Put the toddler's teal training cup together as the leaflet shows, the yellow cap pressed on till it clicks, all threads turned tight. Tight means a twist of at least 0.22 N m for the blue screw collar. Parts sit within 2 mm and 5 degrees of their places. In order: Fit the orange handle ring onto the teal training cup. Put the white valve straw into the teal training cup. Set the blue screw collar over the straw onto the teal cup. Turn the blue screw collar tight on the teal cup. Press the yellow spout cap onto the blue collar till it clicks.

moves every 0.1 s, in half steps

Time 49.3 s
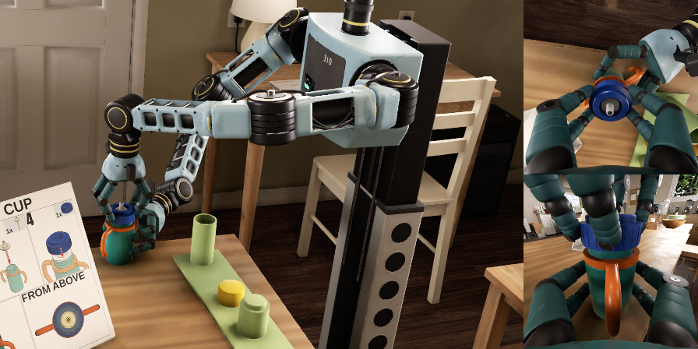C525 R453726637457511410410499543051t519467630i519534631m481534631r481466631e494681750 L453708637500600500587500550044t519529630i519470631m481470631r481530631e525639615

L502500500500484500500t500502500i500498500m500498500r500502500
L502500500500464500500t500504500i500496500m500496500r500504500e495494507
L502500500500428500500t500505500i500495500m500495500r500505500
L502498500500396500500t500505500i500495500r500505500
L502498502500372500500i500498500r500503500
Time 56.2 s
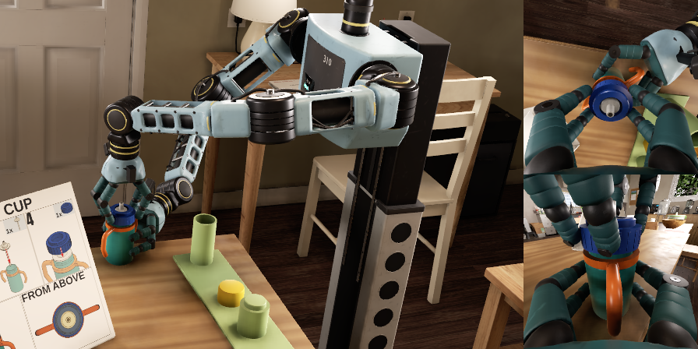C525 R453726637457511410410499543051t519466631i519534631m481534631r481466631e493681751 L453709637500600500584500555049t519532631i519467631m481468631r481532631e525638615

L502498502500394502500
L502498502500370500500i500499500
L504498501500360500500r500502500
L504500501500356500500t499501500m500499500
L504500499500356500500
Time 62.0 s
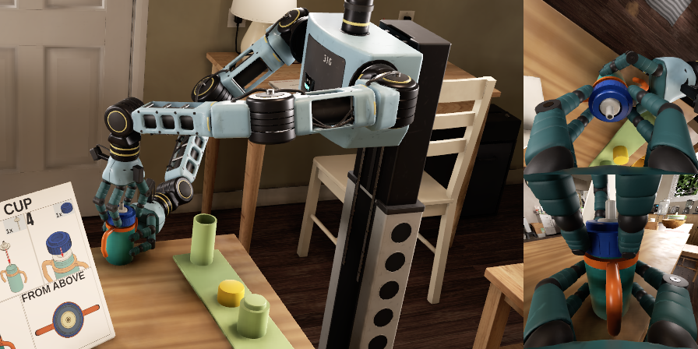C525 R453726637457511410410499543051t519466631i519534631m481534631r481465631e494681750 L453710637500600500561500580044t519530631i519469631m481470631r481530631e525638615

L502500500500546500500
L502500500500534500500
L502498500500528500500
L502498500500526500500
L502500500500526502500
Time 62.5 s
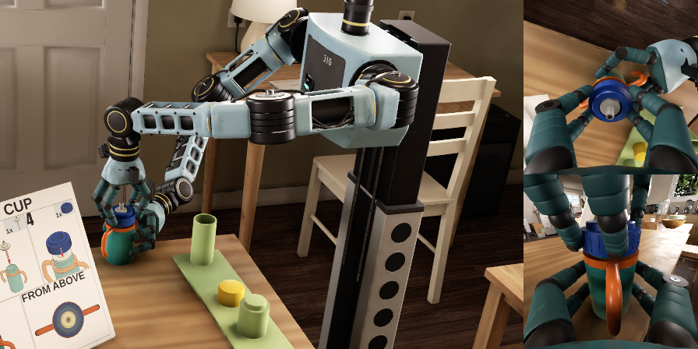C525 R453726637457511411410499544051t519466631i519534631m481534631r481465631e494681750 L453710637500600500578500563044t519530631i519469631m481470631r481530631e525638615

L502500502500524502500
L502500502500524500500
L502498500500524500500
L502498500498526500500
L502498500498526500500
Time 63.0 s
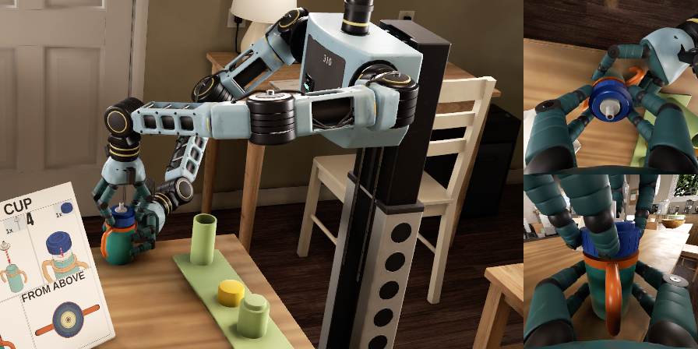C525 R453726637457511411410499544051t519466631i519534631m481534631r481465631e494681750 L453710637500600500586500550044t519530631i519469631m481470631r481530631e525639615

L502498500500526500500
L502498502500526500500
L502500502500526500500
L502500502500524500500
L502498502500520500500
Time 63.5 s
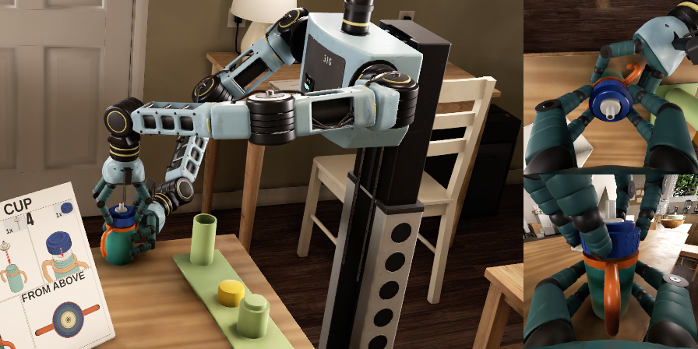C525 R453726637456511411410499544051t519466631i519533630m481534630r481465631e494682750 L453710637500600500594500534044t520529631i519469631m481471631r481530631e525639615

R502498502500500500500 L502498502500500500500
hold
hold
hold
hold
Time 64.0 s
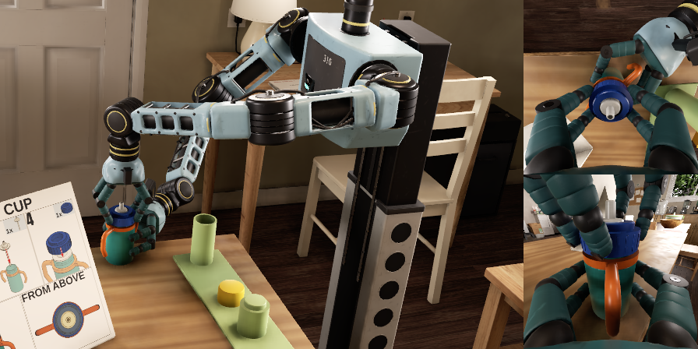C525 R453726637455511411411499545051t519466631i519533630m481534630r481465631e494682750 L453710637500600500593500536044t520529631i519470631m481471631r481529631e524639615

Lt499491498i501514497m501513497r501486497
L502494500500500500500t499496499i500506499m500506499r500494499
L504482499t500501500i500499500m500499500r500501500
L505466497500498500500t500503500i500497500m500497500r500503500
L513450483500496500500t500504500i500496500m500496500r500504500
L528442464t500506500i500494500m500494500r500506500
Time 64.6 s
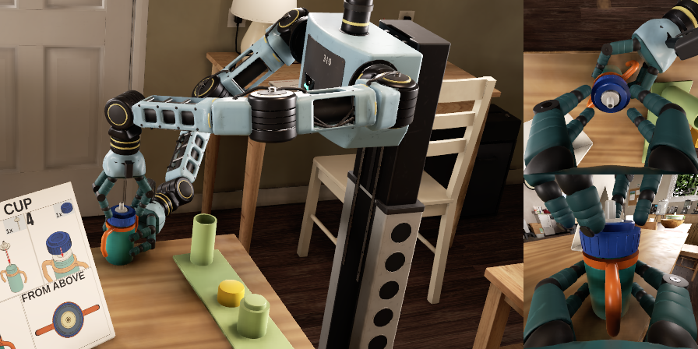C525 R453726637456511411410499544051t519466631i519533630m481534630r481465631e494682751 L453705635500600500593500537051t520533631i519466631m481467631r481533631e525637613

L553452440500494500500t499505500i500497500
R502498500 L577466426500494500500i500498500
L603490425500492500500
L619512432500492500500
L629530442
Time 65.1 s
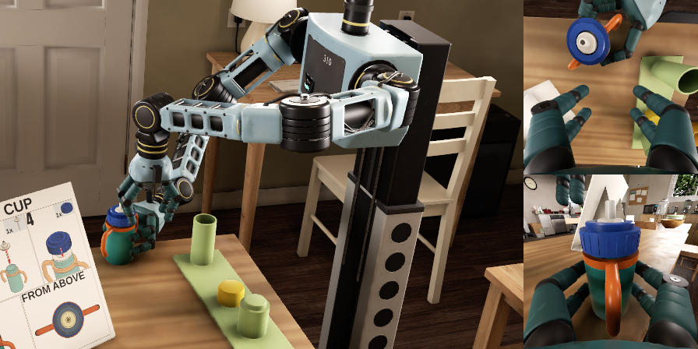C525 R453726637456511411410499544051t519466631i519533630m481534630r481465631e494682750 L470701622499600500591501541058t519537631i519463631m481463631r481537631e539632595

L633540451502494498500
L636546457502494498500
L635548461502492498500
L635550461500492498500
L629548462500492498500e607510463
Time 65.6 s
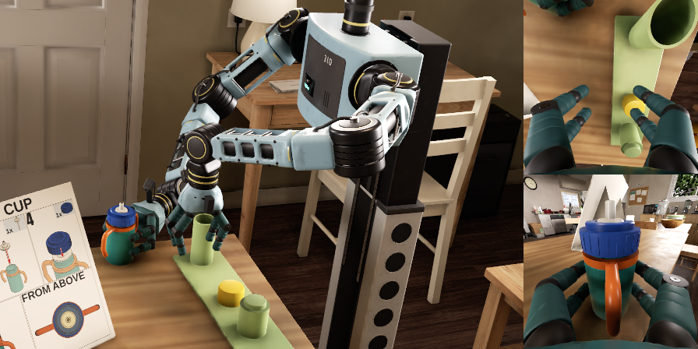C525 R453726637456511411410499544051t519466631i519533630m481534630r481465631e494682750 L497710612499600500589501545058t519537631i519463631m481463631r481537631e561634581

L617542465500494498500
L601534466502494498500
L576528473502494498500
L553522477
L530514488
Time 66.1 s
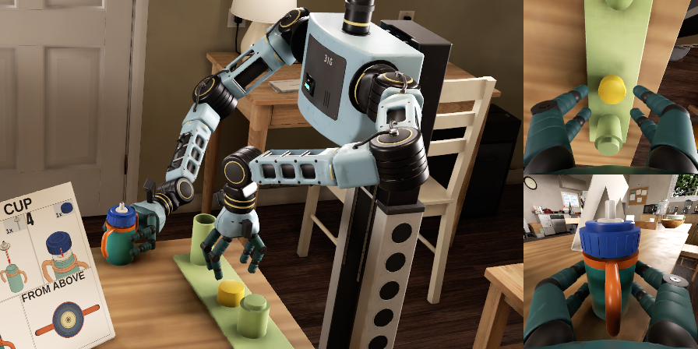C525 R453726637456511411410499544051t519466631i519533630m481534630r481465631e494681750 L514717606500600501587500549058t519537631i519463631m481463631r481537631e579636577

L513508495
hold
L502500502
hold
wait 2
L500512502t500499500i500502500m500502500r500498500
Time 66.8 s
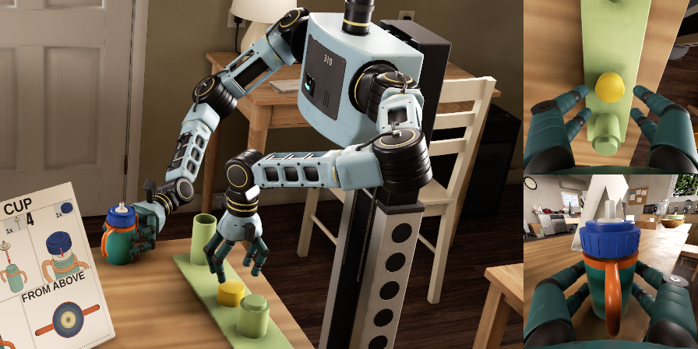C525 R453726637456511411410499544051t519466631i519533630m481534630r481465631e494681750 L515718605500600501587500549058t519537631i519463631m481463631r481537631e581636577

L498526502i500501500m500501500r500499500
L498546502498498500500
L498556502
L501554504
L503542504
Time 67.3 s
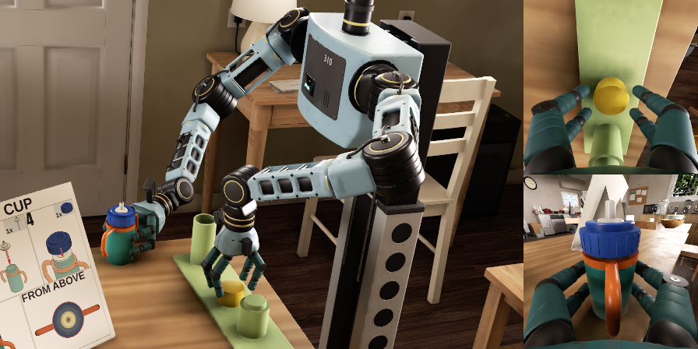C525 R453726637456511411410499544051t519466631i519533630m481534630r481465631e494681750 L514727605500600500587500550056t519537631i519464631m481464631r481536631e578639577

L503524504
hold
hold
L500500502
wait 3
L502498502
Lt500495500i500505500m500505500r500495500
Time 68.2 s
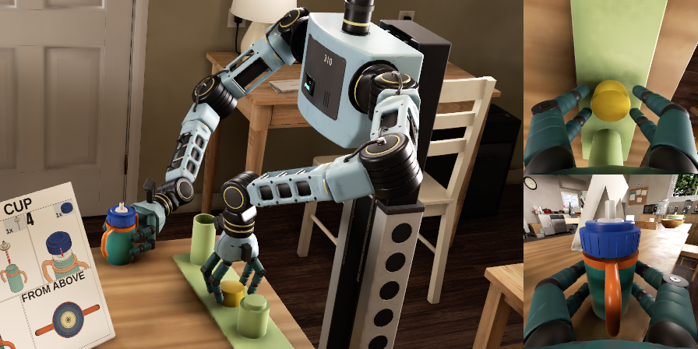C525 R453726637456511411410499544051t519466631i519533630m481534630r481465631e494681750 L514730605500600500587500550056t519536631i519464631m481464631r481536631e577640578

hold
Lt500495500i500505500m500505500r500495500
Lt500495500i500505500m500505500r500495500
Lt500495500i500505500m500505500r500495500
Lt500496500i500505500m500505500r500495500
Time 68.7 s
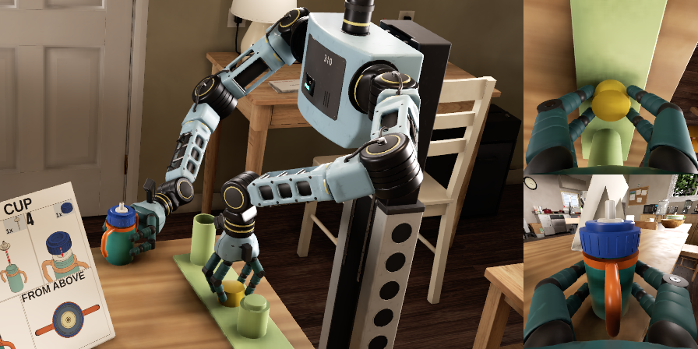C525 R453726637456511411410499544051t519466631i519533630m481534630r481465631e494681750 L514729605500600500587500550041t519528631i519471631m481471631r481529631e577640578

Lt500496500i500505500m500505500r500495500
Lt500499500i500501500m500502500r500498500
Lt500490498i500516496m500516496r500484496
Lt500480493i500530488m500531488r500469488
L500496502t500474489i500539481m500539480r500461480
L498484502500500502500t500476490i500537482m500538481r500462481
L493470505r500464482
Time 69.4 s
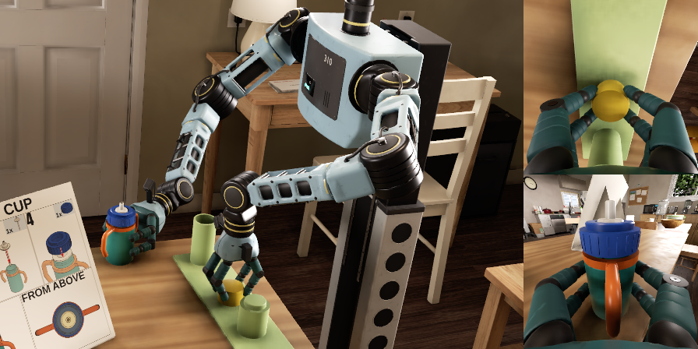C525 R453726637456511411410499544051t519466631i519533630m481534630r481465631e494681750 L514729605500600500587500550032t519523629i519475630m481475631r481524630e577640578

L473452516499498506500t499478492
L451440528500496508500
L423432542500496510500e441480510
L404430552500496510500e423476515
L393430558500496510500
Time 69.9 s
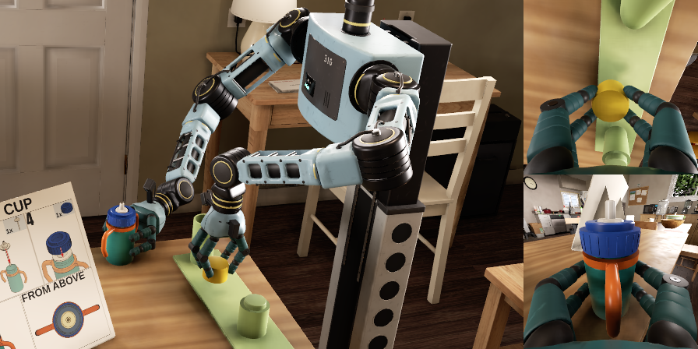C525 R453726637456511411410499544051t519466631i519533630m481534630r481465631e494682750 L503718611495600500586505551032t519524629i519476630m481475631r481524630e571636578

L390432563500494510500
L388434565500494512500
L388434565502496512500
L390434564502496512500
L390432563500496512500
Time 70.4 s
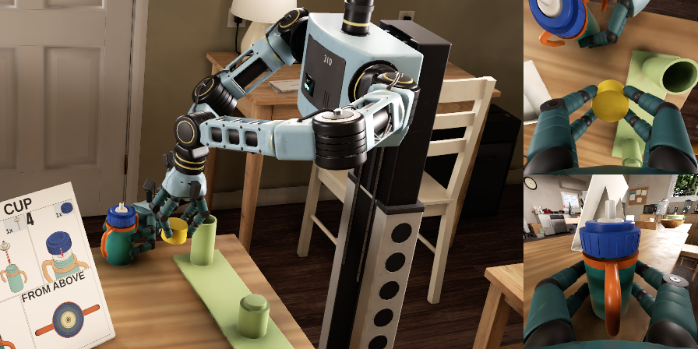C525 R453726637456511411410499544051t519466631i519533630m481534630r481465631e494682750 L483706621489599500584510554032t519524629i519476630m481475631r481524630e552633586

L394434560500496512500
L401436554500496512500
L416448547500496512500
L430458538500496512500
L452478526500496510500
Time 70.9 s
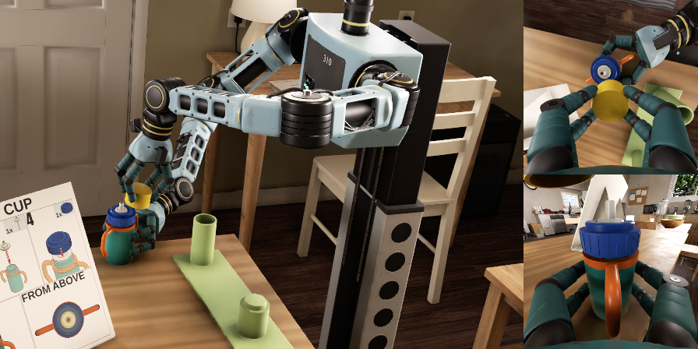C525 R453726637456511411410499544051t519466631i519533630m481534630r481465631e494682750 L461693633481598500581516557032t519524629i519476630m481475631r481524630e538630596

L469494516500496508500
hold
L495504503
hold
hold
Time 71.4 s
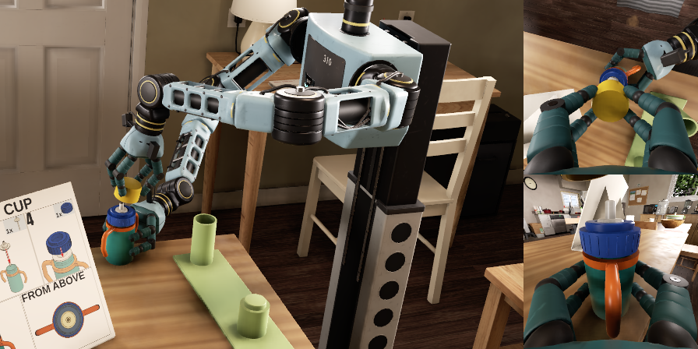C525 R453726637456511411410499544051t519466631i519533630m481534630r481465631e494682750 L456693635478597499579518558032t519524629i519476630m481475631r481524630e536630599

hold
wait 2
L499506506
L496514511
L494528513
L496538511
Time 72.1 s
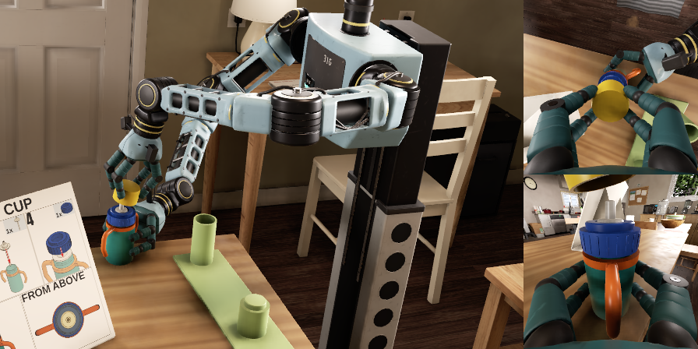C525 R453726637456511411410499544051t519466631i519533630m481534630r481465631e494682750 L455696637478597500579518558032t519524629i519476630m481475631r481524630e535631600

L499538506
L500530502
L502518502
L502510502
L496504501
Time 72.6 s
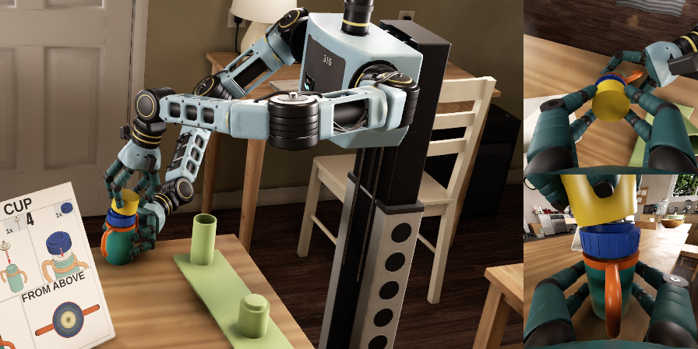C525 R453726637456511411410499544051t519466631i519533630m481534630r481465631e494682750 L455701637478597499579518558033t519524630i519475630m481475631r481525630e534634601

L490502500500502498500
L486502501500502488500
L486502501499500476500
L486504501500500467500
L488504502501500465500
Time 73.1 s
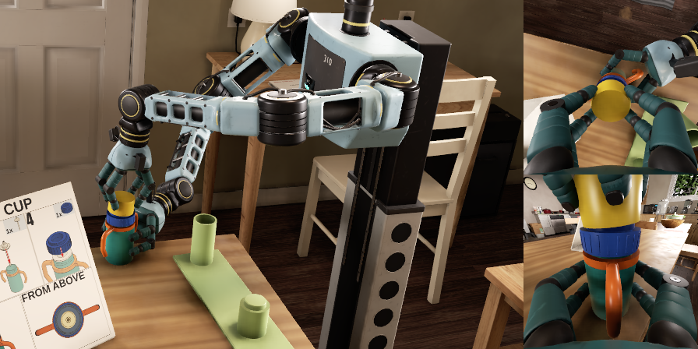C525 R452726637456511411410500544051t519466631i519533630m481534630r481465631e494682750 L453702637491600499581508558033t519525630i519475630m481475631r481525631e529635607

L496506503501500475500
L503506504
L506508501
L506510501500500498500
L506512501
